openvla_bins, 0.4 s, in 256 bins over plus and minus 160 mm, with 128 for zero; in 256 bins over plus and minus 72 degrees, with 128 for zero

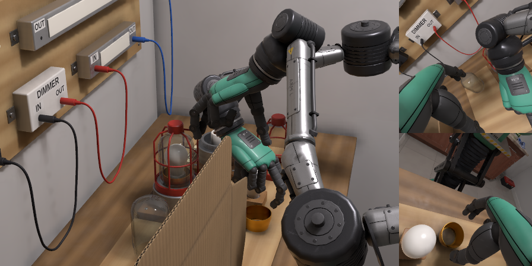R 113 116 1226, 1 90 44, 80 26 -54, 72, tips 15 3 125, 24 90 126, 6 90 125, -10 41 65, -21 39 59. L 56 3 1074, 1 90 44, 95 13 -28, 96, tips 15 12 123, 23 -106 124, 6 -106 125, -10 -41 67, -21 -39 60. Base. Camera 736, -1 -90 -45

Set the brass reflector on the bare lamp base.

128 136 130 128 128 128 191 128 128 128 128 128 128 128 128 128 128 128 128 128 128 128 128 128 128 128 128 128 255 128 128 128 128 128 128 128 128 128 128 128 128 128 128 128 128 128 128
